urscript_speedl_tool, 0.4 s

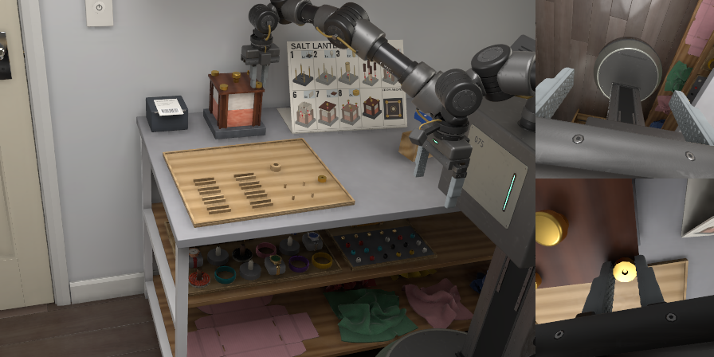R 34 806 1897, 0 100 1, 92 0 40, 24. L 396 674 1122, 0 100 0, -33 0 94, 110. Base. Camera 982, 4 52 85, 100 -8 0

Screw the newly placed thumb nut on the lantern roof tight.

speedl(in_tool([0.000, 0.000, 0.000, 0.00, 0.00, 0.27]), a=5) # right
rq_move(217) # right
speedl(in_tool([0.000, 0.000, 0.000, 0.00, 0.00, 0.00]), a=5) # left
rq_move(0) # left
set_base([0.000, 0.000, 0.000])
